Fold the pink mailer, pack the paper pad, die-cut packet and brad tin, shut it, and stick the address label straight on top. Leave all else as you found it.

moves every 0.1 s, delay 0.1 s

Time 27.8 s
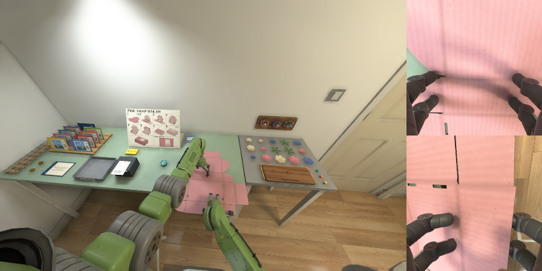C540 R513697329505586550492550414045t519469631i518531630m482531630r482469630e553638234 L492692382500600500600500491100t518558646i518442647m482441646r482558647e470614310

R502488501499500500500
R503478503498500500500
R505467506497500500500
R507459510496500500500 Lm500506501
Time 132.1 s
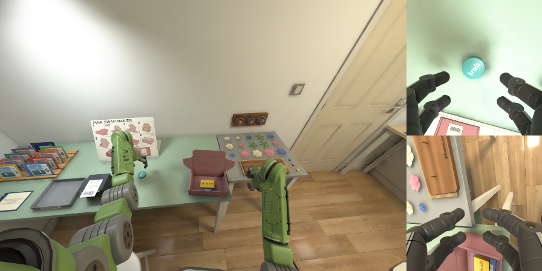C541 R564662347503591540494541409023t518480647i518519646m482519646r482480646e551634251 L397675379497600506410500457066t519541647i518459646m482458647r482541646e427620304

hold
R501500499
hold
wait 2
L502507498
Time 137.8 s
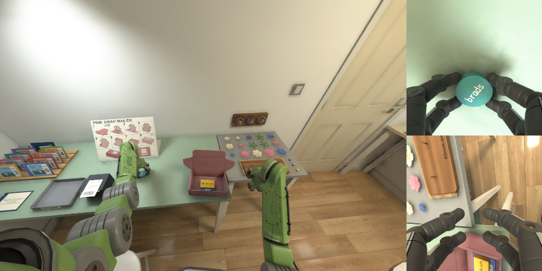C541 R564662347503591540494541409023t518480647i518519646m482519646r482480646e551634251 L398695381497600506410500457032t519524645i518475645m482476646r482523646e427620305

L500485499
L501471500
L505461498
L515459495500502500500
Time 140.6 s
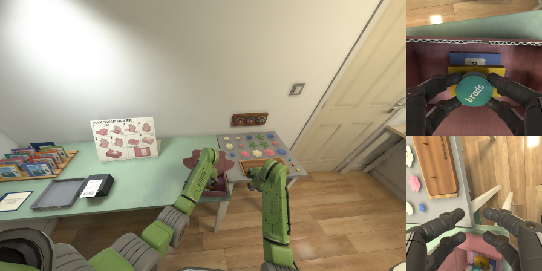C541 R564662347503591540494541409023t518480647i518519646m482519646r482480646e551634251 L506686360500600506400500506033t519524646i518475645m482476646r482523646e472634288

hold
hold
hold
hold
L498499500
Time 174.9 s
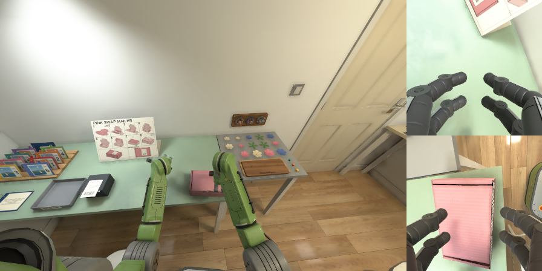C541 R520664348501596527498527404070t519457646i518543647m482543647r482457647e542627262 L438672381479573565534443575022t518520646i518481646m482481647r482519647e451643266

R510493497507500499500 L466503495521481491500
R509494497507500499500 L466503496522482490500
R507495497506500500500 L465504496522483490500
R506496498504500500500 L466503496523485490500
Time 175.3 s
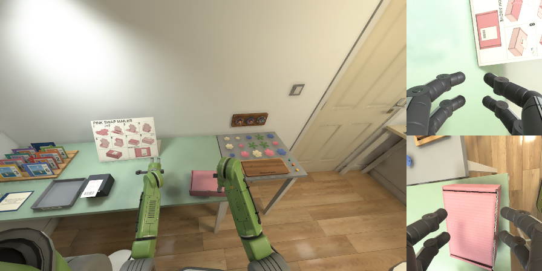C541 R524662348501593538498538407070t519457646i518543647m482543647r482457647e544630255 L422673381468554578505419559024t518520646i518480647m482480647r482520647e450647256

R505496498503500500500 L470503496521488490500
R504497498503500500500 L478502497516491492500
R503498498 L486501498510494495500
L494500499
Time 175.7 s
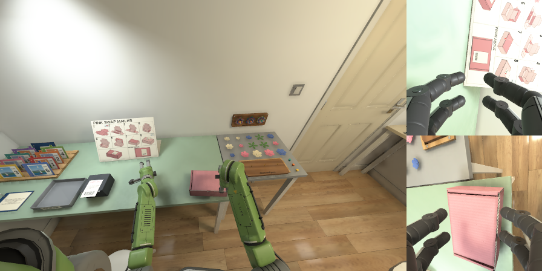C541 R526660347501591542498542409070t519457646i518543647m482543647r482457647e546631252 L411674380461538584486407535024t518520646i518480647m482480647r482520647e450649251

hold
hold
hold
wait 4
B498501503
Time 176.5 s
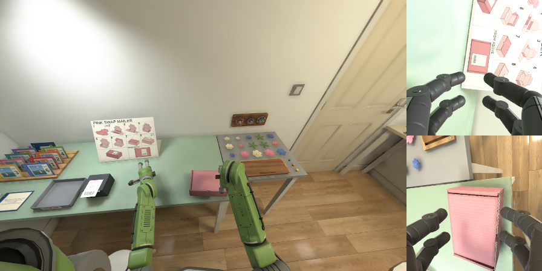C541 R526660347501591542498542409070t519457646i518543647m482543647r482457647e546631252 L410674380460536584485407533024t518520646i518480647m482480647r482520647e450649251

L500498499 B490502515
L500498499 B478505532
L499498496501500500500 B466507549
B459509558
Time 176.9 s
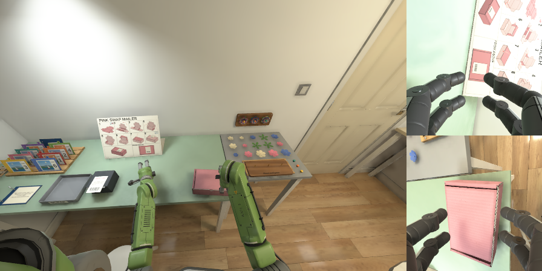C541 R526661346500591541498541409070t519457646i518543647m482543647r482457647e544631249 L409674378460537584485407534024t518520646i518480647m482480647r482520647e448649248

B458508560
B463508554
B472506541
B484503523
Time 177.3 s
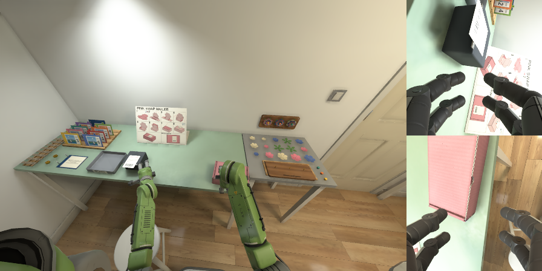C540 R527659348501591542498542409070t519457646i518543647m482543647r482457647e547631253 L411673380460536585484407532024t518520646i518480647m482480647r482520647e452649253

hold
hold
hold
hold
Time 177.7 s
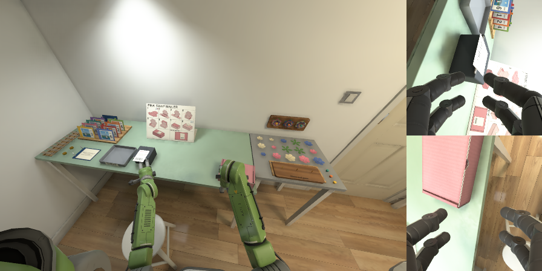C541 R527660348501591542498542409070t519457646i518543647m482543647r482457647e545631252 L410674380460536585485407532024t518520646i518480647m482480647r482520647e449649252

hold
hold
L500498498
hold
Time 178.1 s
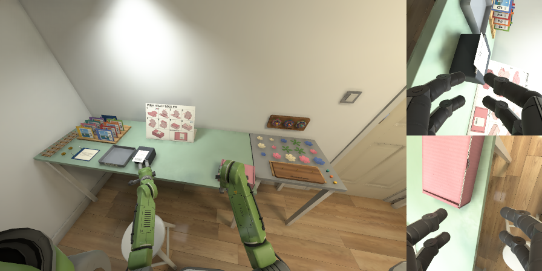C541 R527660347501591542498542409070t519457646i518543647m482543647r482457647e546631252 L410674380460536584485407532024t518520646i518480647m482480647r482520647e450649251

hold
hold
R505499503499496498500t500506500i500495500m500495500r500506500 L492501499501500501500
R511499507498491496500t500511500i500489500m500489500r500511500 L482502500503500501500
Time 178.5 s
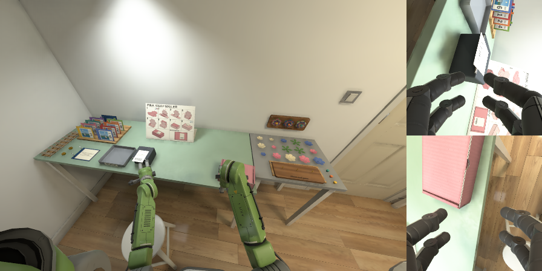C541 R526660347501591542498542409070t519457646i518543647m482543647r482457647e545631251 L410674380460536584485407533024t518520646i518480647m482480647r482520647e449649251

R519499514496485494500t500512500i500488500m500488500r500512500 L470505503505500502500
R526500521494480492500t500511500i500488500m500488500r500512500 L462508506507500503500
R530500525494477490500t500503500i500495499m500495499r500505499 L462510511508500504500
R530500525494477491500t500507499i500490498m500490498r500510498 L468511515508500504500
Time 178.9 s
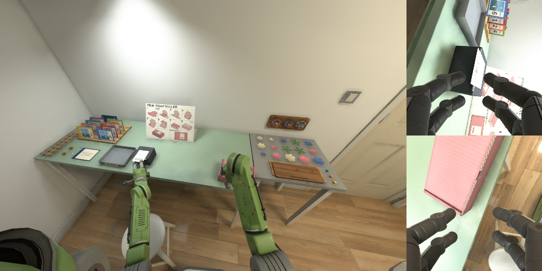C541 R534660354500593536521536409045t519470647i518531647m482531647r482469647e546628259 L398676382459529587488404526024t518520646i518480647m482480647r482520647e448649255

R525499520495480493500t500501500i500499500m500499500r500501500 L480507514506500503500
R519499514496484494500t500504499i500495499m500495499r500504499 L490503511504499502500
R517499511497487495500t500500501i500501501m500501501r500499501 L493501509503499501500
R518499513497486495500 L494500509t500497500i500503500m500504500r500496500
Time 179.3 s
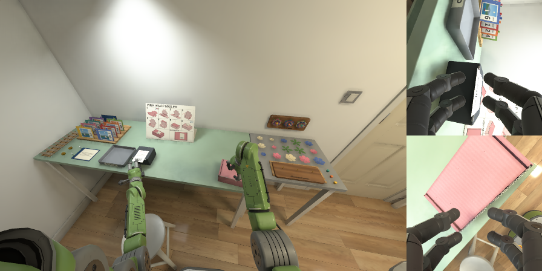C541 R545661362501596529550524417035t519474646i518526646m482526646r482475646e548622270 L389680388458520589492402518024t518520646i518480647m482480647r482520647e444649262

R523500519495481495500 L496501509501500501500t500495500i500505500m500505500r500494500
R528500524494477494500 L497500508m500505500r500494500
R532500526494475494500 L499500505t500495500i500505500m500505500r500494500
R532500525494474494500 Lt500495500i500505500m500505500r500494500
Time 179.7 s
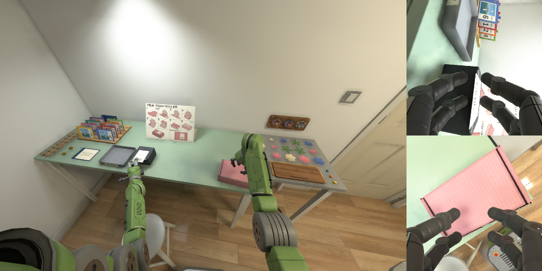C541 R554661370502598522573514433036t519474647i518526647m482526647r482474647e551616281 L386680392459518589493402516015t518515646i518484647m482484647r482515647e441648268

R530499524494475495500 Lt500495500i500505500m500505500r500494500
R527499521494477496500 Lt500495500i500505500m500506500r500494500
R521498516496482497500 Lt500495500i500505500m500506500r500494500
R514498510498488498500 Lt500495500i500505500m500506500
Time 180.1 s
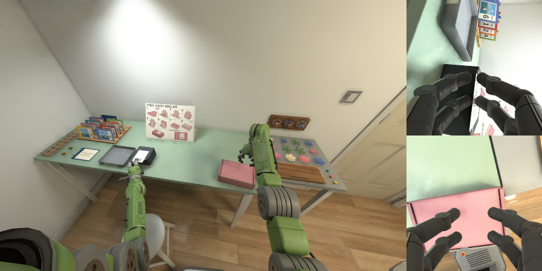C541 R567661380502599512593502463036t519474647i518526647m482526647r482474647e556606296 L386680392459518589493402516004t518509646i518489647m482490647r482508647e441648267

R507499504 Li500505500r500499499
Lt500498498i500505497m500506497r500493496
R500499499500500500500 Lt500495497i500509495m500510495r500487494
Lt500498499i500504498m500505497r500492497
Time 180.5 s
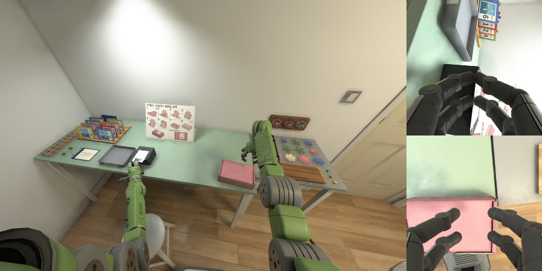C541 R571661383503599510596500473036t519474647i518526647m482526647r482474647e558602300 L386680392458518589493402516000t518506647i518493647m482493647r482508647e441648267

Lt500498499
L500498498500500500500
L501496496i500503498
L503493493
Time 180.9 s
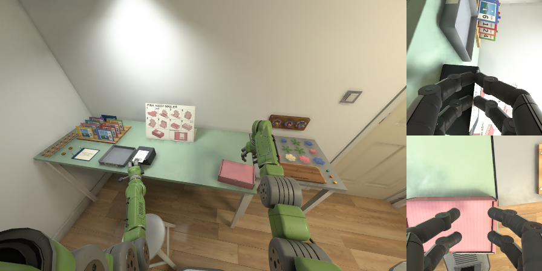C541 R571661384503600510596500473036t519474647i518526647m482526647r482474647e558602301 L386680392458518589493402516000t518506646i518493646m482493647r482506647e441648267

L505488488
L509484482
L513477480499501500500
L519479480
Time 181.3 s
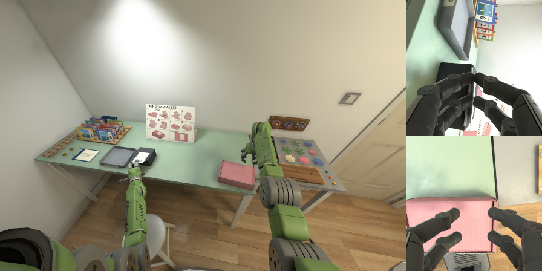C541 R571665383503600510596500473036t519474647i518526647m482526647r482474647e558604300 L388680388458517589493402516000t518506646i518493646m482492647r482505647e443649263

Re500513501 L532485484499502500500
L544488489499502500500
L554494491499501501500
L558493493499501501500e508502482
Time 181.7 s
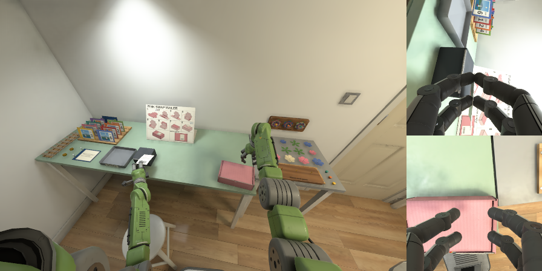C541 R571664384503600510596500473036t519474647i518526647m482526647r482474647e558605301 L401672382460520589493402518000t518506646i518493646m482492647r482505647e449651252

L560497492499502500500e505503485
L560496493499502500500e501503490
L560497493499502501500
L560497493499502501500
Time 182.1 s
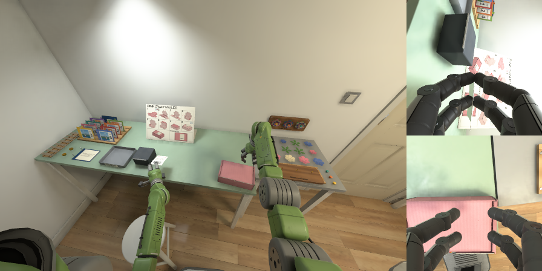C541 R571663384503599510596500473036t519474647i518526647m482526647r482474647e558605301 L427670379461521590494402520000t518506646i518493646m482492647r482505647e451651245

L561498493498502500500
L561497494498502500500
L561497494498502500500
L561497493498502500500
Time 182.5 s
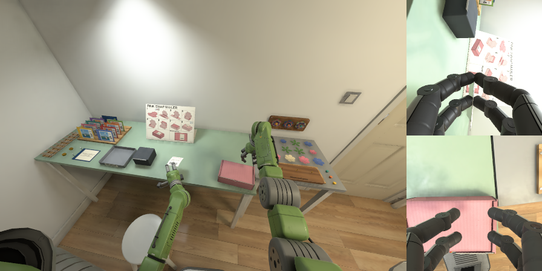C541 R571663384503599510596500473036t519474647i518526647m482526647r482474647e558604301 L453669376462523590495403523000t518506646i518493646m482492647r482505647e451651246

L561497494498503500500
L560498494
L561497494498502501500
R498500499 L561497493498502501500
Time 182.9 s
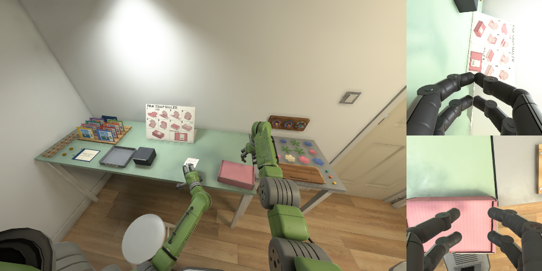C541 R571663384503599510596500473036t519474647i518526647m482526647r482474647e558604301 L479668373465525590496403525000t518506646i518493646m482492647r482505647e456651253

R493503499 L560497493498502500500
R486506499499500500500 L560497493498502500500e533491520
R476510500 L560497493498502500500
R470513502498501500500 L559497493498502500500
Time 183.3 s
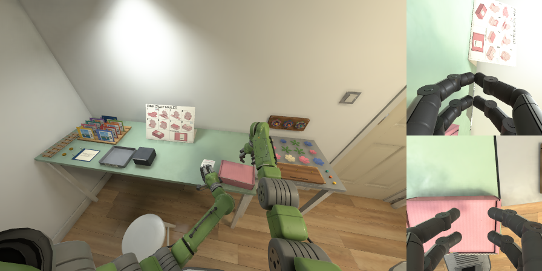C541 R568664384502600509596500473036t519474647i518526647m482526647r482474647e556605301 L505667370466526590498404527000t518506646i518493646m482492647r482505647e468647261

R471512503 L558498493498502500500
R479508502499500501500 L555499494498502500500
R488504500 L549503495497502500500m500506497r500495498
L544506495496501500500
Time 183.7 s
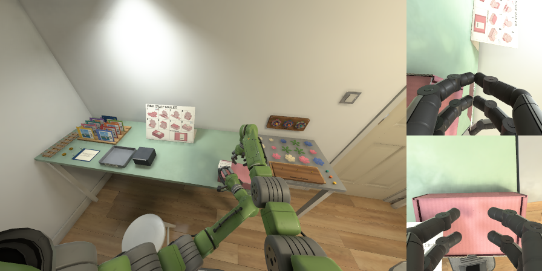C541 R557669385502600507596500472036t519474647i518526647m482526647r482474647e552606303 L530666367468528591499404529000t518506646i518493646m482492647r482505647e486640268

L534510496495501501500
L524511497493501501500
L512513498490501502500
L504512499489500502500
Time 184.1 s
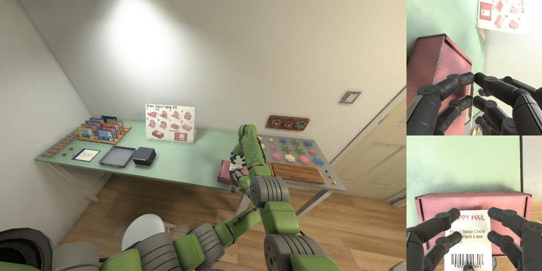C541 R555670385501600507596500472036t519474647i518526647m482526647r482474647e551606303 L545671366468534589501407536000t518506646i518493646m482492647r482505647e500629273

L499510499491500502500
L499506499493501501500
hold
L499500499499500500500
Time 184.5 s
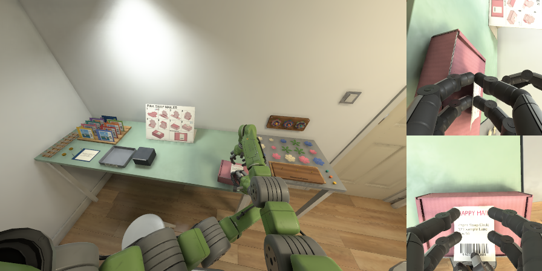C541 R556670385502600507596500472036t519474647i518526647m482526647r482474647e551606303 L547676365467544584504412548000t518506646i518493646m482492647r482505647e503625275

hold
hold
hold
hold
R498498499 L498498499
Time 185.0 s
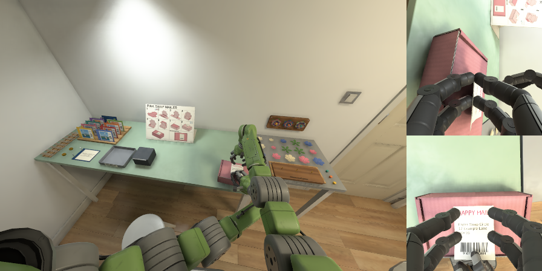C541 R556670385501600507596500472036t519474647i518526647m482526647r482474647e551606303 L547676365467545583504413549000t518506646i518493646m482492647r482505647e504625276

L497498499r500496498
hold
hold
hold
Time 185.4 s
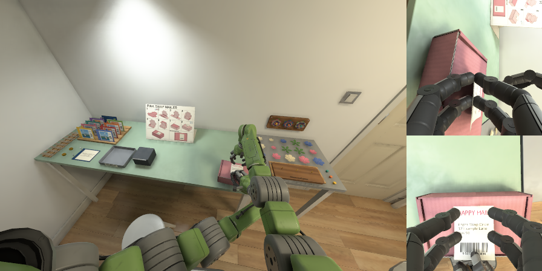C541 R555670385501600507596500472036t519474647i518526647m482526647r482474647e551606303 L547676365467545583504413549000t518506646i518493646m482492647r482505646e503625275

R499502501 L499499500
R500506504499500500500 L500499500
R502511508498500500500 L500499501
R503515510498500500500 L501499501
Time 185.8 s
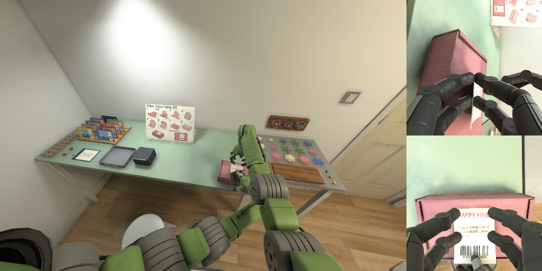C541 R556672387501600505596500472036t519474647i518526647m482526647r482474647e551605305 L547676366467545583504413548000t518506646i518493646m482492647r482505646e504625276

R502516509
R501515507500500500500
R500512503500500500500
R499508500
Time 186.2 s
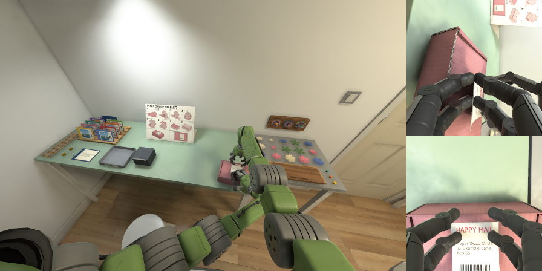C541 R557679391501600503596500472036t519474647i518526647m482526647r482474647e552601312 L547676366467545583504413549000t518506646i518493646m482492647r482505646e504624276

R499506498
R499504498 Lm500505498
L498498499t500501500i500501499m500502498r500499499
L498496499t500505500i500496500m500497499r500506500
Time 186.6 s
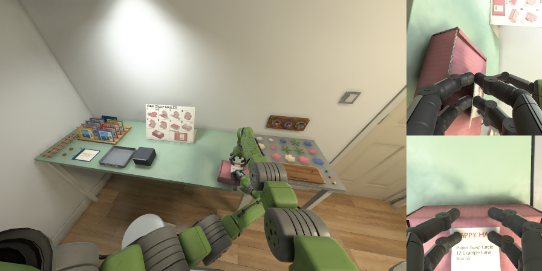C541 R557681392501600503596500472036t519474647i518526647m482526646r482474646e552600314 L547676366467545583504413548000t518506646i518493646m482492647r482505646e505624277

R500504498500500500500 L499495499t500508501i500493501m500493500r500510501
R499504497r500499501 L499495499i500493501m500493500r500510501
L499495498500500500500t500504500r500505500
Rr500498501 L498497496
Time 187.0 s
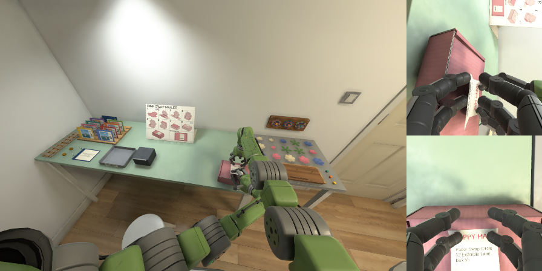C541 R557681392501600503596500472036t519474647i518526647m482525646r482475646e552599315 L547674366467545583504413548011t518514647i518487646m482484648r482514647e504624276

L497498492501500500500
Rm500502501 L495499489502500499500m500503498
Rr500497501 L491500486506500498500
L484500484510501497500m500503498
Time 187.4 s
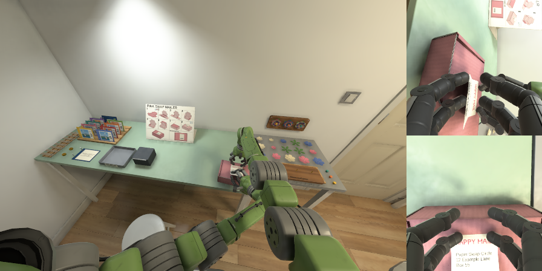C541 R557681392501600503596500472036t519474647i518526647m482525646r482475646e552599315 L546674363468543584503411546013t518515646i518485647m482483647r482514646e502627274

L472500489512503497500
L459499497512505496500
Rm500503501 L448498505510507496500m500501500
L441497510508510497500
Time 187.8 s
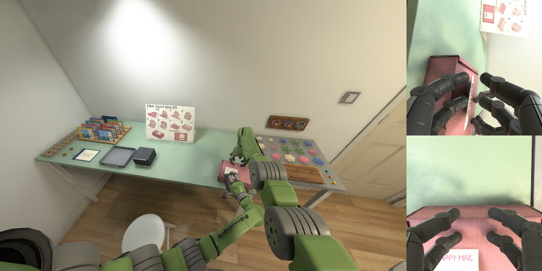C541 R557681392501600503596500472036t519474647i518526647m482525646r482474646e552599315 L533673360475531592500405532013t518515646i518485647m482485645r482514646e486640266

Rr500497502 L439497513507511498500m500500501
Rm500503502 L442497513506510498500
Rm500503502 L454498510505508498500
L468499507504506499500
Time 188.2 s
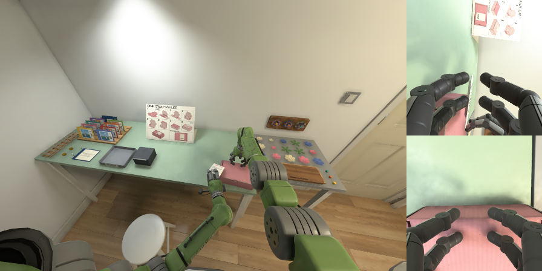C541 R557681392501600503596500472036t519474647i518526647m482526647r482475647e553599315 L510672366490524597501403524013t518515646i518485647m482485646r482514646e462650255

Rm500503501r500495501 L484499503
hold
hold
Rm500504501r500495501
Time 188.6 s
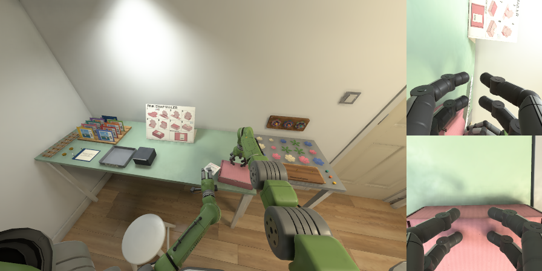C541 R557681392501600503596500472036t519474647i518526647m482525647r482475647e553599315 L504672368494521598501402521013t518515646i518485647m482485646r482514646e455651250

Rr500495501 L500500500
hold
Rm500505501 L500500500
Rr500494501 L501500500m500499501
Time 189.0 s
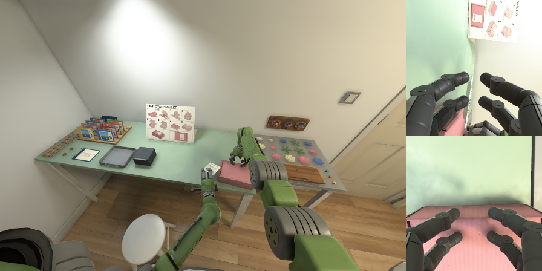C541 R557681392501600503596500472036t519474647i518526647m482525647r482475647e553599315 L504672368493521598501402521013t518515646i518485647m482485646r482514646e455651250

L501500500
hold
Rm500505501
hold
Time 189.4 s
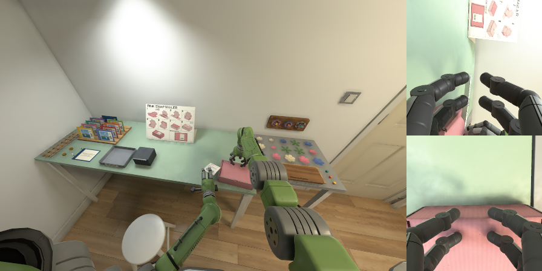C541 R557681392501600503596500472036t519474647i518526647m482525646r482474646e553599315 L504672368493521598501402521013t518515646i518485647m482484647r482514646e456651250

R500502497 Lm500501499
R500499496
R499494495r500494502e500511492 L504500499
R498487493501500500500m500503501e499517488 L511499498500498500500
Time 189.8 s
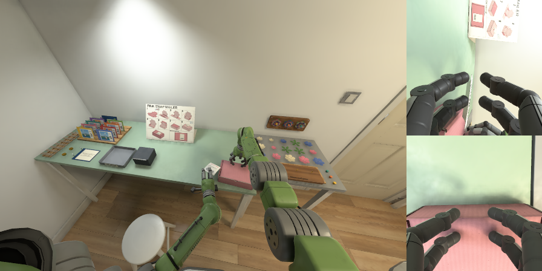C541 R557680391501600503596500472036t519474647i518526647m482529647r482471647e553600314 L504672368493521597501402521013t518515646i518485647m482485646r482514646e456651250

R497480490m500498500r500502500 L521498498500496500500
R497477487502500499500m500496500r500505499 L532497498499495501500
R497480486m500496499 L539498497498494501500
R497485488501500500500r500503499 L542497497498494501500
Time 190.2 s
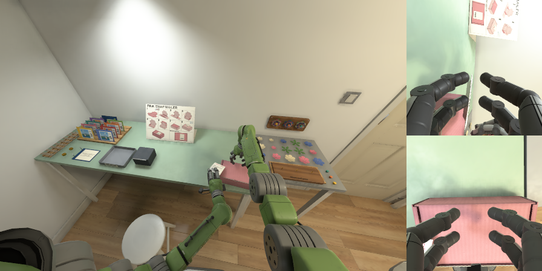C541 R556673387502600506596500472036t519474647i518526647m482528647r482472647e552607307 L515672367488522597501402522013t518515646i518485647m482485646r482514646e462649255

R497490492501500500500 L541498497497494501500
L538499498497493501500
R499498498 L535500498497494501500
L533500498496494501500
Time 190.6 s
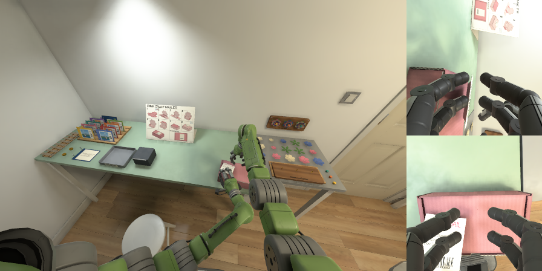C541 R555669385502600507596500472036t519474647i518526647m482526647r482474647e551609303 L532671366478524594500403525013t518515646i518485647m482485646r482514646e479643264

L530501498495495501500
L528500498496496501500
L521502498496497501500
L513502498496498500500
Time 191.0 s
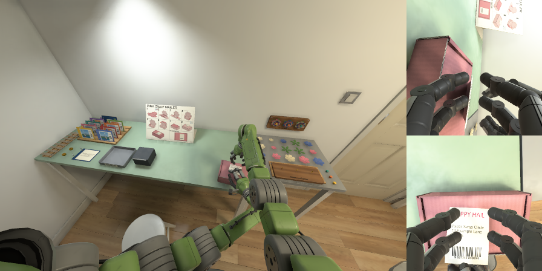C541 R555669385502600507596500472036t519474647i518526647m482526647r482474647e551609303 L544672365470529591500405530013t518515646i518485647m482485646r482514646e497632271

L506502498
L501500499498500500500
Lm500499501
hold
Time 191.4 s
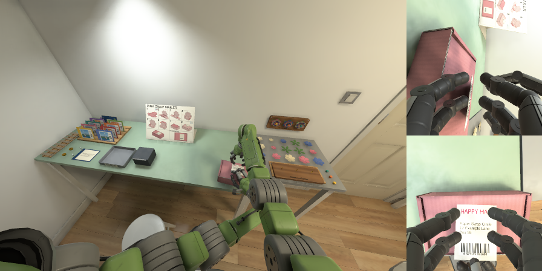C541 R555669385502600507596500472036t519474647i518526647m482526647r482474647e551609303 L547673365469532590500406534013t518515646i518485647m482485646r482514646e503627274

hold
hold
hold
L498499498m500501499
